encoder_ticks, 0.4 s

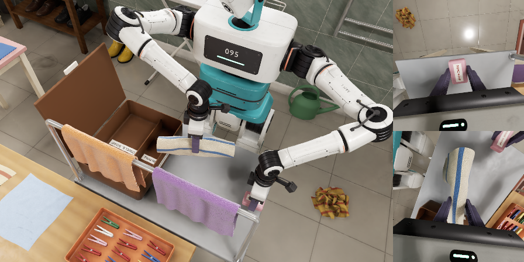R joints 117 12 -113 106 -68 67 -24, 376 -10 175, 0 0 -100, 95 32 0, 43. L joints 102 49 -123 108 -90 65 -31, 429 252 58, 0 0 -100, 100 5 0, 50. Torso joints 386. Base. Camera 950 232 1066, -56 -24 -79, -44 90 4
3374,2187,757,3254,1272,2815,1772,43,3208,2610,647,3278,1025,2788,1699,50,386,0,0,2048

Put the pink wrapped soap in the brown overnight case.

3366,2246,752,3266,1257,2834,1577,41,3208,2610,647,3278,1026,2788,1700,47,386,0,0,2048
